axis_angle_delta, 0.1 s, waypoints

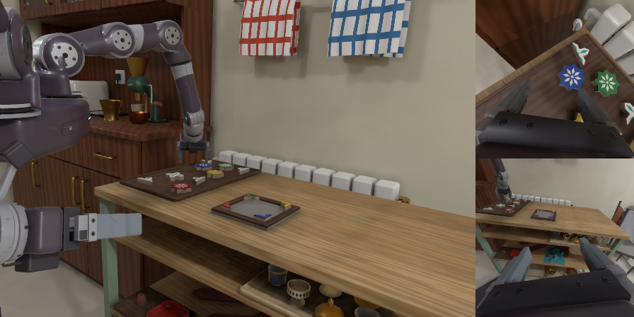R 247 -330 910, 70 66 -26, 71 -64 28, 94. L 436 537 808, 6 58 -81, 100 -8 1, 90. Base. Camera 327 -822 1120, 20 95 -22, 98 -20 4

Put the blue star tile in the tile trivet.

right position: 0.0 0.0 -0.1; rotation: -0.29 -0.96 0.04 0.1
left position: 0.9 1.0 0.2; rotation: 0.00 0.02 -1.00 9.2
base: 0.0 0.0 0.0
